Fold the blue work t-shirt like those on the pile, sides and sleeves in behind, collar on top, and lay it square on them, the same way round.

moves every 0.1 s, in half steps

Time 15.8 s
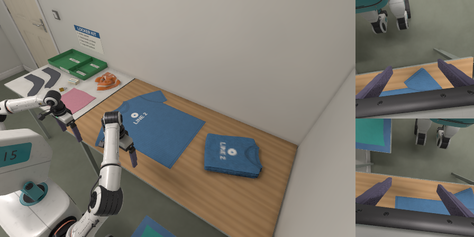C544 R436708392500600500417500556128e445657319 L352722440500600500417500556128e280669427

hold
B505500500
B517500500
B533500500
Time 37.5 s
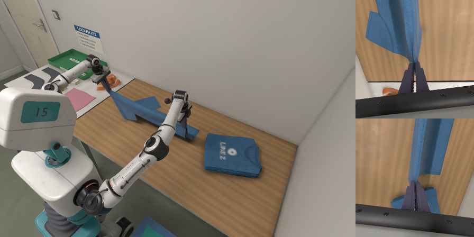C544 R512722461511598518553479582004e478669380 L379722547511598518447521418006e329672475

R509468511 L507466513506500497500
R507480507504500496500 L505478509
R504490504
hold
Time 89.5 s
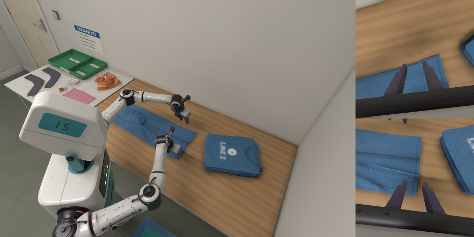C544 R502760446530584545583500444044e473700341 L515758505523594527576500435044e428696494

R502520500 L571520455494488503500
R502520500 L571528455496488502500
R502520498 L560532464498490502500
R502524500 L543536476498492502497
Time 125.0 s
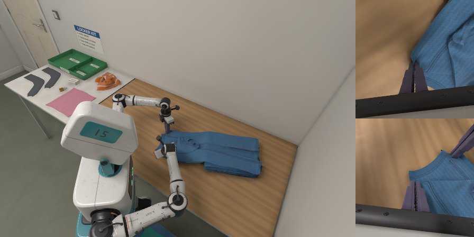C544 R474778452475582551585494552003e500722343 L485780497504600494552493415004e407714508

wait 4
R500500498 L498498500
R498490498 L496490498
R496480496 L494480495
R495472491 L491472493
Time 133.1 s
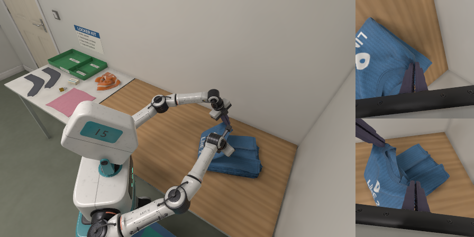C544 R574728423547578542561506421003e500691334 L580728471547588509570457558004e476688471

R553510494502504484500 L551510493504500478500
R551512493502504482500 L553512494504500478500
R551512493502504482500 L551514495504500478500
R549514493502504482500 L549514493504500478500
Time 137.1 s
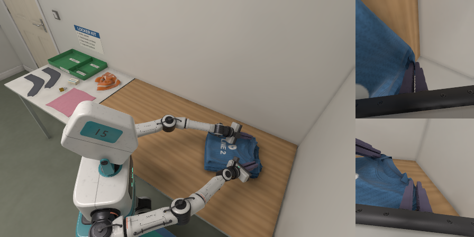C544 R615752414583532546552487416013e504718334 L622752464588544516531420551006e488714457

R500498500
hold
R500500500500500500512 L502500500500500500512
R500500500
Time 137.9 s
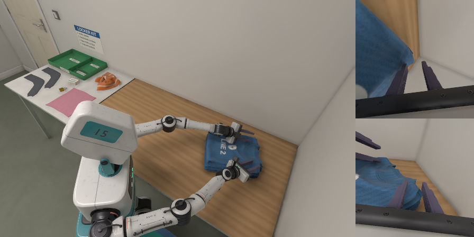C544 R615752413583532546552487416040e504718333 L623752464588544516531420551040e488714457

R500496500 L500496500
R498488498500500502500 L496488502500500502500
R494476497497500506505 L492476501498500504505
R486462499493500509500e501450494 L488462503497500508500e497488512
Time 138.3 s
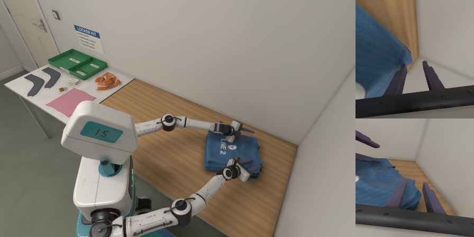C544 R615749413582534546552488416045e505715332 L622749465588545516532420551045e488712458

R480454498491500513500 L483454506499502512500e493460507
R474452497487496513500 L477452508502506516500e491450507
R470454497483492512500 L471452507506508519500
R468458499479492512500 L467462507508510521500
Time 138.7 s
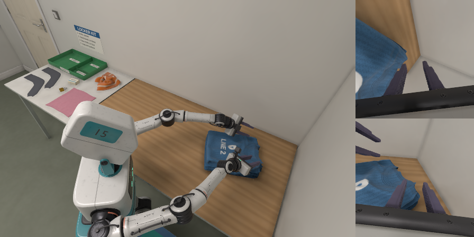C544 R610739412577546544555484418045e504703330 L617739466582555514543424548045e486704460

R463460504479490512500 L465460508508510521500
R457460506479490512500 L461460508508510521500
R457462506479490512500 L457462508510510521500
R455466507479490512500 L453466509510510521500
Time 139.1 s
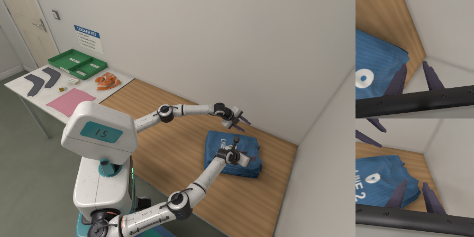C544 R601730413570559541563477426045e502696332 L609730468574566512558428539045e484697462

R451470507479492512500 L451470509508510521500
R449474509479492510500 L449474509508510519500
R453480509481492510500 L453478507506508517500
R463486506487494509500 L463486506505506513500
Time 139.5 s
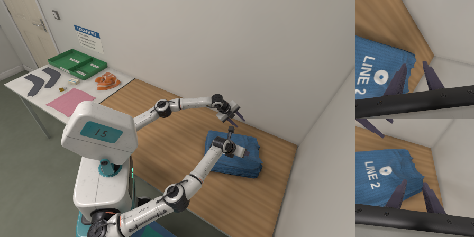C544 R590724415562570535570471434045e499690337 L598724470565575511570435530045e481691465

R477492504491496505500 L477492504503504508500
R490498501 L490498503
L498500502500500502500
hold
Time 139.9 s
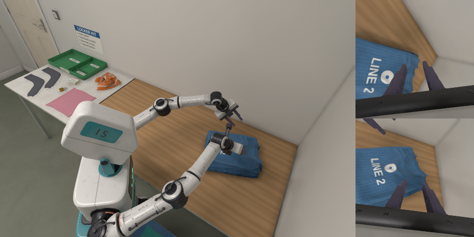C544 R587723416559573533572471437045e498688338 L595723470562578511573438528045e480689466

hold
R484498500500498500511 L483500506502502502511
R464498498500494502532 L466498515504504504531
R446496496502492504500 L447496523504506504500
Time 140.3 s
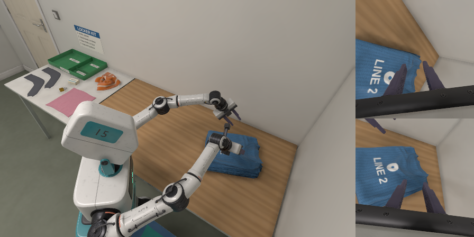C544 R583723416559573534573471438045e499686334 L591723472561578511574438526055e477688470

R432498495501490506540 L437498526503508506540
R426498496501488508531 L431498529503508508521
R426498496501488508532 L431498529503508510522
R426496496501488508500 L431498529505508509500
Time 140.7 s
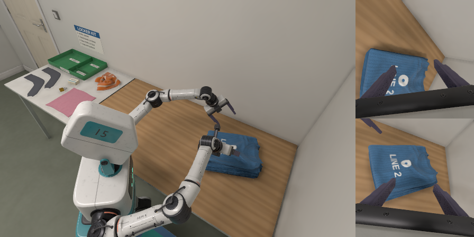C544 R568722415553575540579475444117e500681321 L577722478558581510579442520117e466687483

R428498496499488508511 L433498527503508508511
R440498496499490506500 L445498522503506508500
R458498498499492506500 L460498516501504506500
R478500498 L479500510502502504500
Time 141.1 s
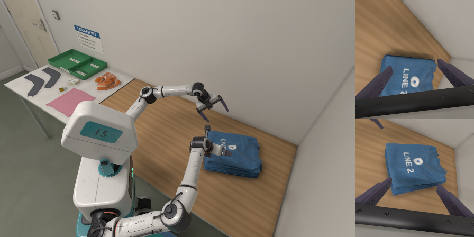C544 R555722414546577544584478450128e499679315 L565722483554583510582445515128e457687490

hold
hold
hold
hold
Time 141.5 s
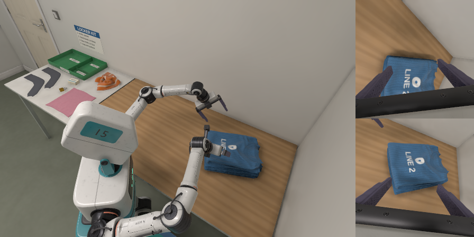C544 R554722414545578544584479450128e499679314 L564722484553584510583446514128e457687490

hold
hold
hold
hold
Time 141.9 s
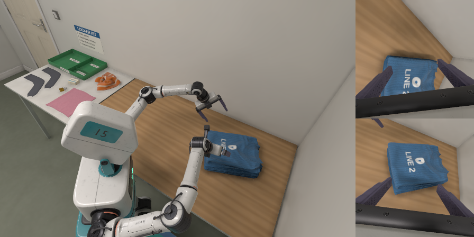C544 R554722414545578544584479450128e499679314 L564722484553584510583446514128e457687490

hold
hold
hold
hold
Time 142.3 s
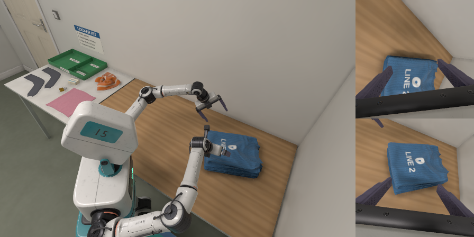C544 R554722414545578544584479450128e499679314 L564722484553584510583446514128e457687490

done
